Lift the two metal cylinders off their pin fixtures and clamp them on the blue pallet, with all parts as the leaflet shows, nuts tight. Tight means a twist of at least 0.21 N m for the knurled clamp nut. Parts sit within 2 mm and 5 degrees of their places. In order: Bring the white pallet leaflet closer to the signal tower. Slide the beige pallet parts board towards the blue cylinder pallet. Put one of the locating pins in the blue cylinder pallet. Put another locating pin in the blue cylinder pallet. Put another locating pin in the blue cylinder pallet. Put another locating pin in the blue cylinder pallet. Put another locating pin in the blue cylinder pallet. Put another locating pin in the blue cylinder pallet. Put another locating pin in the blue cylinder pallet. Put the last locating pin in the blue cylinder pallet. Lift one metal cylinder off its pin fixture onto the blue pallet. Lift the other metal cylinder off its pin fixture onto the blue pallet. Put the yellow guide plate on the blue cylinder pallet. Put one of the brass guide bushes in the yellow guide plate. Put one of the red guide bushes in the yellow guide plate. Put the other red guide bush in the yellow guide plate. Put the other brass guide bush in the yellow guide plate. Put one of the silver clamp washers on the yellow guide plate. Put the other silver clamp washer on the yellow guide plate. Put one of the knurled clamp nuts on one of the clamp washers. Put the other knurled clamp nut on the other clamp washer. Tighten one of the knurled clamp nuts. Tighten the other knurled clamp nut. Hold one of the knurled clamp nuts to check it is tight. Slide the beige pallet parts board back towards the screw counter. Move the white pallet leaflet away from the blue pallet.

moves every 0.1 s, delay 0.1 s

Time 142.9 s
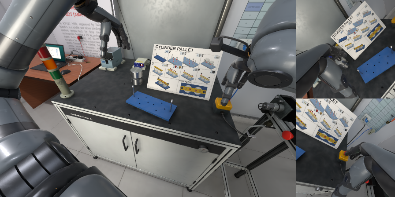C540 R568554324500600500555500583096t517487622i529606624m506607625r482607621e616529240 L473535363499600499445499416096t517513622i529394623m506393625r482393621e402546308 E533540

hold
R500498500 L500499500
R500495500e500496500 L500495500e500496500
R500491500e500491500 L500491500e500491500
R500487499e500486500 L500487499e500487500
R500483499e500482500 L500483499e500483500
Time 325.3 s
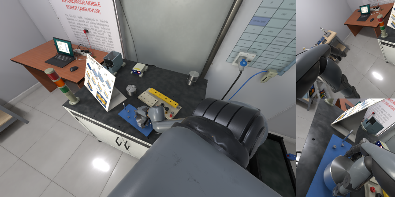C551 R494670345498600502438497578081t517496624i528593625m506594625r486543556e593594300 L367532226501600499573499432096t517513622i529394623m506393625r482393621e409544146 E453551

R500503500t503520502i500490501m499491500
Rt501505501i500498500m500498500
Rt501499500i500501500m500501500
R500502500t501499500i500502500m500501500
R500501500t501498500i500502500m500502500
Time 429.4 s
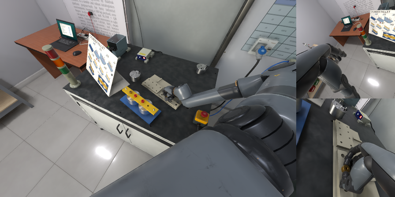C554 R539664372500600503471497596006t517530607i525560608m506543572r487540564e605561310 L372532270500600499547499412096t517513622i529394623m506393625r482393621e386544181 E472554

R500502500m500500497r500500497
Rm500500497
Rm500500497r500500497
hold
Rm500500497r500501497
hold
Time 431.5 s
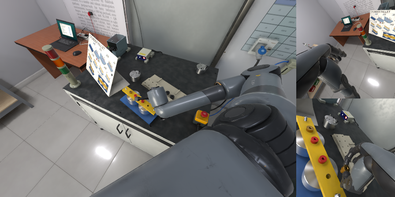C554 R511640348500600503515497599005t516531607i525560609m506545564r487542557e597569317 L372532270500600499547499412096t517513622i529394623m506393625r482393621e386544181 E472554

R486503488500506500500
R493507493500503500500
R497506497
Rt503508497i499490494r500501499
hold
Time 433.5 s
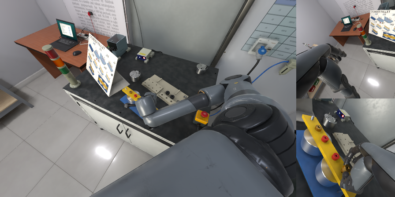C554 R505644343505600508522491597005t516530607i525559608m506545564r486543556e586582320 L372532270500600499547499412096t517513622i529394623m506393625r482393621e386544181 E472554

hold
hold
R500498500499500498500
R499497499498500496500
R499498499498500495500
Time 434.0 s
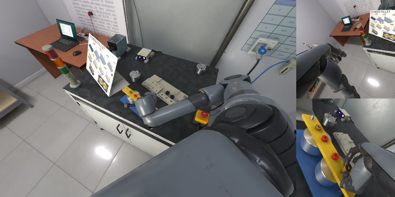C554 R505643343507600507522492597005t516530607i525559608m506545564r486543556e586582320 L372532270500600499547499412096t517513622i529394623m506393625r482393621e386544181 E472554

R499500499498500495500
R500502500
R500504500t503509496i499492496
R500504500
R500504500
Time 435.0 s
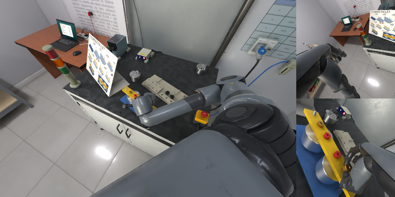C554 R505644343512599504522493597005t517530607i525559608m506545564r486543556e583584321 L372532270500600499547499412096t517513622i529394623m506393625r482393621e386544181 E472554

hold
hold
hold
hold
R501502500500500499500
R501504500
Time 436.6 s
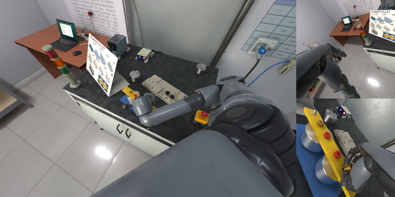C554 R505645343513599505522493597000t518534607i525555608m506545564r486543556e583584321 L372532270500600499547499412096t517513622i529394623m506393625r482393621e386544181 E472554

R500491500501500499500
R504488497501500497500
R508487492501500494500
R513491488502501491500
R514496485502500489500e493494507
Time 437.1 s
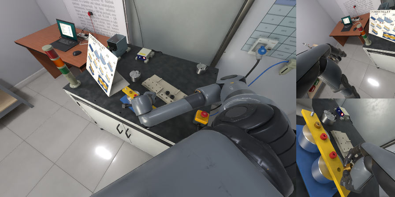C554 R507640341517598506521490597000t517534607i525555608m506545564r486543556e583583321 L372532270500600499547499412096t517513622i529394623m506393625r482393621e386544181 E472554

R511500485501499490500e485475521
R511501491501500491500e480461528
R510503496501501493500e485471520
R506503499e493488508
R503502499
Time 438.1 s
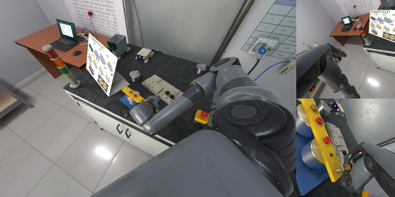C554 R515640335535593509520484597000t517534607i525555608m506545564r486543556e575572331 L372532270500600499547499412096t517513622i529394623m506393625r482393621e386544181 E472554

R499501500501500501500
R500501500503500502500e498498501
R500502500
R500502500
R500503500
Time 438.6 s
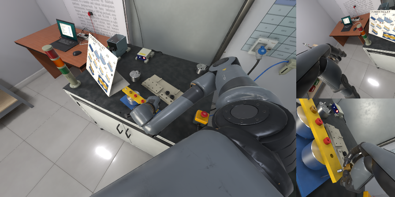C554 R514641336533594511520481596000t517534607i525555608m506545564r486543556e575571331 L372532270500600499547499412096t517513622i529394623m506393625r482393621e386544181 E472554

R500502500
R500502500
R500502500
R500502500
hold
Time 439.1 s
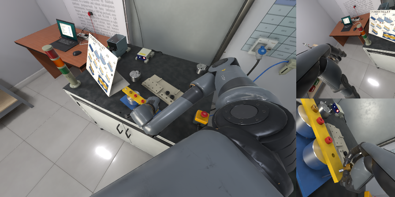C554 R514642336533594511520482596000t517534607i525555608m506545564r486543556e575572331 L372532270500600499547499412096t517513622i529394623m506393625r482393621e386544181 E472554

R500501500
R500502500
hold
R500500500
hold
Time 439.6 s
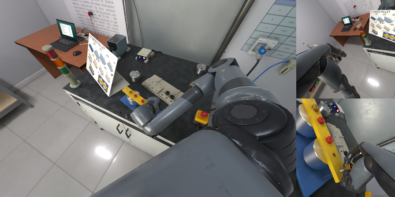C554 R514643336533594511520481596000t517534607i525555608m506545564r486543556e575572331 L372532270500600499547499412096t517513622i529394623m506393625r482393621e386544181 E472554

hold
hold
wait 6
Rt501504499i500495498
Rt500500499i500499500
Rt500499500i500501500
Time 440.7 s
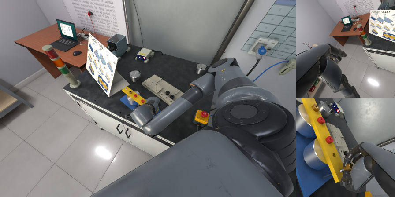C554 R514643336533594511520481596000t517534607i525555609m506545564r486543556e575572331 L372532270500600499547499412096t517513622i529394623m506393625r482393621e386544181 E472554

R501500499t500499500i500502500
Rt500498500i500502499
Rt500497500i500503499
Rt501491501i501511500m500499504r500499504
Rt500491502m500500506r500497506
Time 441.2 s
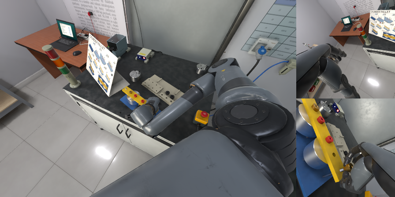C554 R514643335533594511520482596005t517530607i525559608m506545564r486543556e575572331 L372532270500600499547499412096t517513622i529394623m506393625r482393621e386544181 E472554

Rt501495500m500500506r500497507
Rt500500499r500499506
Rt500501499m500500506r500500504
Rm500499505r500500503
Rm500499506r500500502
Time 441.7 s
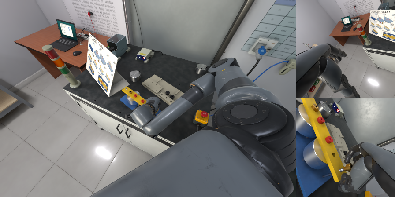C554 R514643336533594511520481596015t517524607i526568609m506544571r487540565e575572331 L372532270500600499547499412096t517513622i529394623m506393625r482393621e386544181 E472554

Rm500500505
R500501501499500501500
R500500501499500502500m500501504
R500498501498499506500m500501503
R500497500497499510500m500501502
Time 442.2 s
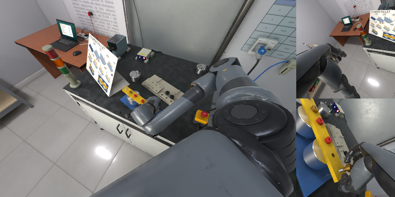C554 R514642335531595511520483596015t517524607i526568609m506543576r487540567e576572331 L372532270500600499547499412096t517513622i529394623m506393625r482393621e386544181 E472554

R500496500496499512500
R501495500496499513500m500500498
R502496500497499513500
R500497499497499512500
R499497499497499510500m500500499e526507480
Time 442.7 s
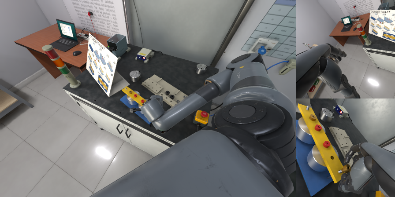C554 R514640335509599505521493598015t517524607i526569609m506544576r487540567e587565327 L372532270500600499547499412096t517513622i529394623m506393625r482393621e386544181 E472554

R501498500498499507500e524516477
R503499501
hold
hold
R501500501e502504496
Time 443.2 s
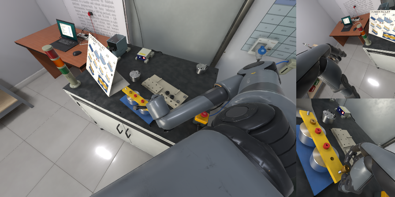C554 R514639335501600503520497598015t517524607i526569609m506544575r487540567e594567320 L372532270500600499547499412096t517513622i529394623m506393625r482393621e386544181 E472554

R503500501e503505494
R503501501
hold
R500501500
hold
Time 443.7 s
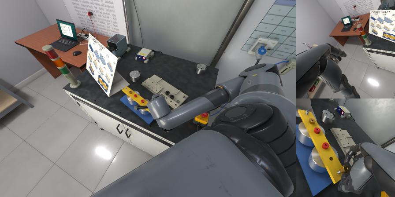C554 R514640336501600503520497598015t517524607i526569609m506544575r487540567e596568318 L372532270500600499547499412096t517513622i529394623m506393625r482393621e386544181 E472554

hold
hold
Rt500502500i500498500
Rt500505500i499495500
hold
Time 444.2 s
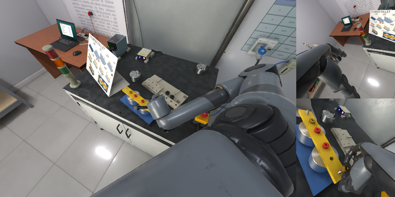C554 R514640336501600503520497598015t517525607i526568609m506544575r487540567e596569318 L372533270500600499547499412096t517513622i529394623m506393625r482393621e386544181 E472554

Ri499495500
Ri499495500
Rt500501500i500495500
Rt500502500i500495500
Rt500503500i500495500
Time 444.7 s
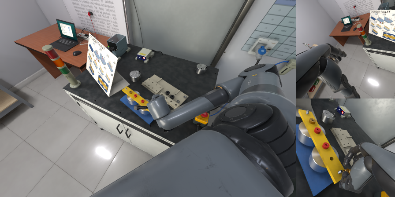C554 R514640336501600503520497598006t517530607i525559609m506544575r487540567e596569318 L372533270500600499547499412096t517513622i529394623m506393625r482393621e386544181 E472554

Rt500503500i500495500
Rt500504500i500495500
Rt500504500i500495500
Rt500504500
Rt500504500
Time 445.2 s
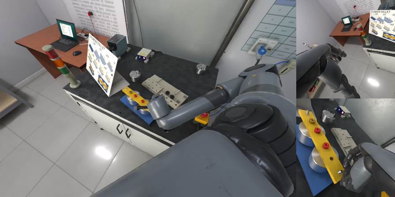C554 R514640336501600503520497598000t517534608i524553609m506544575r487540567e596569318 L372532270500600499547499412096t517513622i529394623m506393625r482393621e386544181 E472554

Rt500504500i500499500
Rt500504500
Rt500505500
Rt500502499i500497499
Ri500497498m500500497r500500497
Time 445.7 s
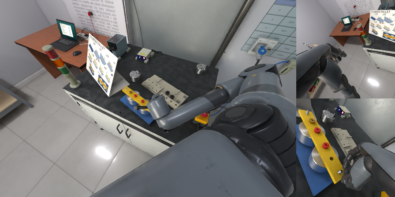C554 R514640336501600503520497598000t517540608i524551609m506544575r487540567e596569318 L372532270500600499547499412096t517513622i529394623m506393625r482393621e386544181 E472554

Rt501502498
Rm500500497r500500497
R502499502t501501499i500499499
R505497506t500495501i500506501m500499500r500500501e506498495
R509495511t500489500i501516501m500500502r500500502e509493493
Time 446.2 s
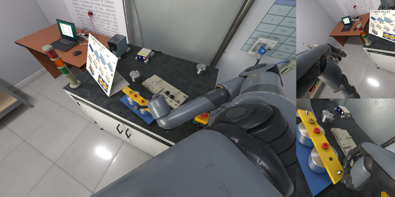C554 R515640336501600503520497598000t517539607i524551609m506544572r487540563e596568318 L372532270500600499547499412096t517513622i529394623m506393625r482393621e386544181 E472554

R514495517t500485501m500500503r500500503
R518496522t500487501i501515500
R519498523t500491501
R517500521t500496499
R512500516
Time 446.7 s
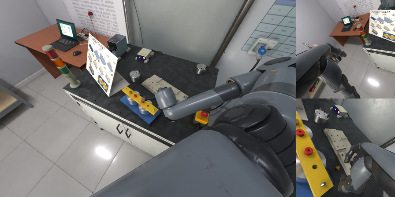C554 R523638346501600503520497598018t517522609i526570609m506544575r487540566e602560314 L372532270500600499547499412096t517513622i529394623m506393625r482393621e386544181 E472554

R508501510
R504500505
hold
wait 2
Rt500500501i500501501
Rt500497506i500506508
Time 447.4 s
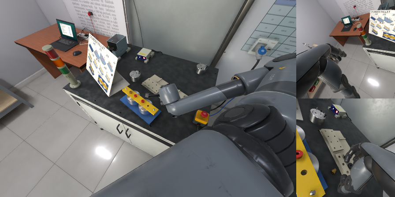C554 R526638350501600503520497598019t517522607i526571609m506544575r487540566e604556313 L372532270500600499547499412096t517513622i529394623m506393625r482393621e386544181 E472554

Rt499485514i501518515
Rt499473514i502528513
Rt500470508i502523506
hold
Ri501506499
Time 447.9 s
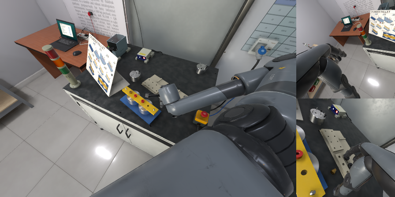C554 R526638350501600503520497598058t516497623i528599625m506544575r487540566e604556313 L372532270500600499547499412096t517513622i529394623m506393625r482393621e386544181 E472554

hold
Rt500499500
Rt500499500
hold
R501501502500498499500t500504501i499496501
R501501506500493495500t500509502i499491501
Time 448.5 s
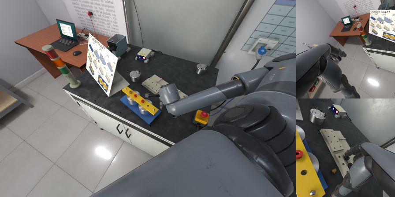C554 R526638350501600503519497598071t517487622i529605624m506544575r487540566e604556313 L372532270500600499547499412096t517513622i529394623m506393625r482393621e386544181 E472554

R501501509501488492500t500511502i499489501
R501501510501485492500t500514501i499488500
R502502510501485492500t500512500i499489500
R502505508502485492500t500509500i499489500
R501508506503485492500t500510500i499489500
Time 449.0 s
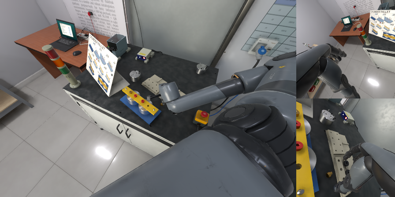C554 R527639355514599506496495600044t517505624i527587625m506544575r487540566e604555313 L372532270500600499547499412096t517513622i529394623m506393625r482393621e386544181 E472554

R500510504503485493500t500511500i499489500
R500511502503485493500i499488500
R500512501504486493500t500508500i500495500
R500512500504486493500t500507500i500495500
R500511500505485493500t500499499i500496499
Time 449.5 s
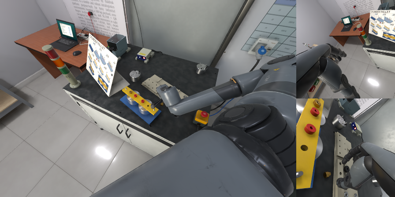C554 R528644357525595517468492594024t517518624i526573625m506544575r487540566e603557313 L372532270500600499547499412096t517513622i529394623m506393625r482393621e386544181 E472554

R500511500505485494500t500507498i499487497m500500498r500500498
R500512499505485494500t500503500i500499500m500500501r500500501e498503501
R500512499505485494500t501507499i500496499m500500499r500500499
R499512499506486495500t500500501i501506502m500500501r500500501
R500512499506486495500
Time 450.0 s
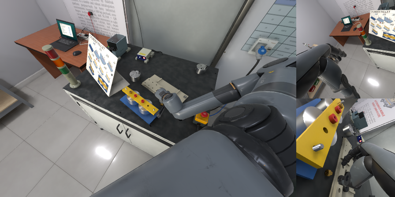C554 R528650358530589533442489581014t517524623i525566624m506544574r487540566e603560313 L372532270500600499547499412096t517513622i529394623m506393625r482393621e386544181 E472554

R501512499507485495500i500504501
R501512499507486496500
R501512498505489497500
R501510498503492498500
R500506499
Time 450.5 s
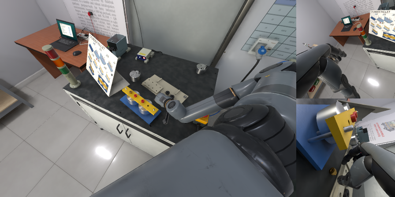C554 R528656358527582550424487563018t517522624i526570625m506544575r487540567e603563312 L372532270500600499547499412096t517513622i529394623m506393625r482393621e386544181 E472554

R500501500501499500500
hold
hold
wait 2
R500502500
R500504499500499500500
